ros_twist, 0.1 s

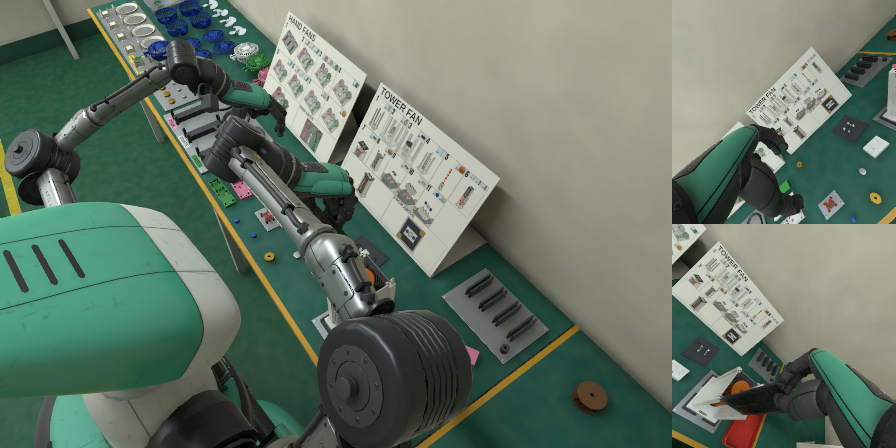R 376 26 415, 1 -23 -97, 99 -13 4, 0, tips 16 40 124, 24 54 125, 6 54 125, -10 40 59, -21 40 53. L 454 357 335, 0 0 -100, -95 31 0, 66, tips 15 -6 124, 24 -87 125, 6 -87 125, -10 -40 66, -21 -39 60. Base. Camera 102 -333 985, 38 48 -79, 76 -65 -4

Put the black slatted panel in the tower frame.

right_twist: {linear: {x: -0.007, y: -0.007, z: -0.136}, angular: {x: 0.10, y: 0.02, z: 0.02}}
right_gripper: {position: 0.000}
right_thumb: {thumb_x: 0.000, thumb_y: 0.000, thumb_z: 0.000}
right_index: {index_x: 0.000, index_y: 0.000, index_z: 0.000}
right_middle: {middle_x: 0.000, middle_y: 0.000, middle_z: 0.000}
right_ring: {ring_x: 0.000, ring_y: 0.000, ring_z: 0.000}
right_little: {little_x: 0.000, little_y: 0.000, little_z: 0.000}
left_twist: {linear: {x: 0.000, y: 0.000, z: 0.000}, angular: {x: 0.00, y: 0.00, z: 0.00}}
left_gripper: {position: 0.066}
left_thumb: {thumb_x: 0.000, thumb_y: 0.000, thumb_z: 0.000}
left_index: {index_x: 0.000, index_y: 0.000, index_z: 0.000}
left_middle: {middle_x: 0.000, middle_y: 0.000, middle_z: 0.000}
left_ring: {ring_x: 0.000, ring_y: 0.000, ring_z: 0.000}
left_little: {little_x: 0.000, little_y: 0.000, little_z: 0.000}
cmd_vel: {linear: {x: 0.000, y: 0.000}, angular: {z: 0.00}}
